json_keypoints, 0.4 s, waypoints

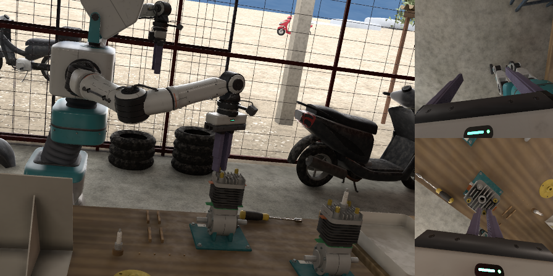R 484 -437 226, 0 0 -100, -86 -52 0, 17. L 324 299 416, 0 0 -100, 0 -100 0, 128. Base. Camera 150 -1718 638, 21 95 -24, 97 -18 14
{"right": {"points": [483.8, -437.6, 346.2, 500.3, -427.8, 226.2, 468.3, -447.1, 226.1]}, "left": {"points": [323.9, 298.7, 536.4, 324.0, 224.7, 416.4, 323.9, 372.7, 416.4]}, "base": [0.0, 0.0, 0.000]}

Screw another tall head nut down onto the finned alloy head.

{"right": {"points": [483.8, -437.5, 346.1, 488.0, -428.5, 226.1, 479.2, -446.8, 226.1]}, "left": {"points": [323.2, 299.7, 536.5, 323.3, 225.6, 416.5, 323.2, 373.6, 416.5]}, "base": [0.5, 0.0, 0.000]}
